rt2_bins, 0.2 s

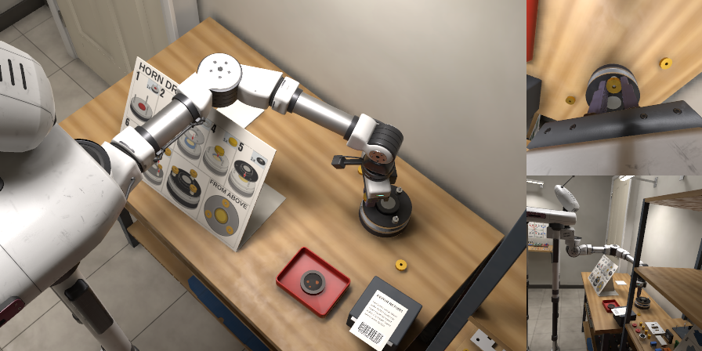R 750 -304 890, 1 1 -100, 66 75 2, 24. Base. Camera 62 -655 2195, 36 37 -85, 70 -72 -1

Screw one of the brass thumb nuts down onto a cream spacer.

0 128 128 128 128 128 128 166 128 128 128
